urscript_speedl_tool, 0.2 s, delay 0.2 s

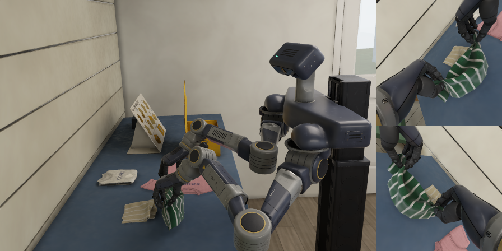R -95 610 1295, -13 99 -5, -92 -15 -37, 2, tips 16 41 123, 21 56 125, 4 59 125, -13 52 122, -28 54 109. L -98 610 1123, -13 99 6, 90 14 -40, 2, tips 16 -41 122, 21 -57 125, 4 -60 125, -13 -56 122, -27 -58 109. Base. Camera 728, -1 29 96, 100 4 0

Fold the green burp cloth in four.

speedl(in_tool([0.002, -0.011, 0.037, -0.02, 0.01, -0.03]), a=5) # right
rq_move(255) # right
set_thumb([0.000, 0.000, 0.000]) # right
set_index([0.000, 0.000, 0.000]) # right
set_middle([0.000, 0.000, 0.000]) # right
set_ring([0.000, 0.000, 0.000]) # right
set_little([0.000, 0.000, 0.000]) # right
speedl(in_tool([0.003, 0.013, 0.036, 0.03, 0.00, 0.00]), a=5) # left
rq_move(255) # left
set_thumb([0.000, -0.005, 0.001]) # left
set_index([0.000, 0.000, 0.000]) # left
set_middle([0.000, 0.000, 0.000]) # left
set_ring([0.000, 0.005, 0.000]) # left
set_little([0.000, 0.005, 0.000]) # left
set_base([0.000, 0.000, 0.00])
